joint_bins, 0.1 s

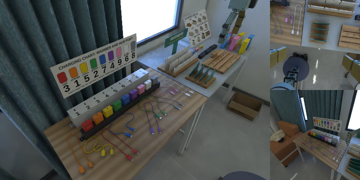R joints 24 26 115 0 39 -24, 628 -267 359, 0 0 -100, 0 -100 0, 176. Torso joints 220. Camera 370 715 744, 55 -51 -66, -69 -72 -2

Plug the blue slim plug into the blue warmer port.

128 128 128 128 128 128 255 128
